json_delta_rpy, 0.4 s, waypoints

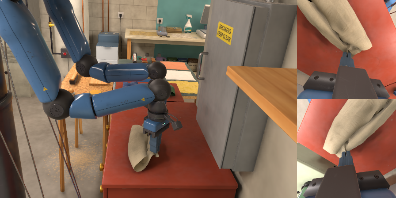R 513 -176 989, 0 1 -100, 62 79 0, 2. L 517 18 989, -1 0 -100, -62 79 0, 2. Base. Camera 417 -979 1530, 7 91 -40, 100 -5 6

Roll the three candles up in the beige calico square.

{"right": {"position": {"x": -5.6, "y": -1.2, "z": 5.3}, "rotation": {"roll": -0.4, "pitch": 0.0, "yaw": -6.1}, "grip": 0.00}, "left": {"position": {"x": -6.1, "y": 1.1, "z": 5.1}, "rotation": {"roll": 0.4, "pitch": -0.3, "yaw": 6.6}, "grip": 0.00}, "base": {"forward": -0.1, "left": 0.1, "turn_left": 0.0}}
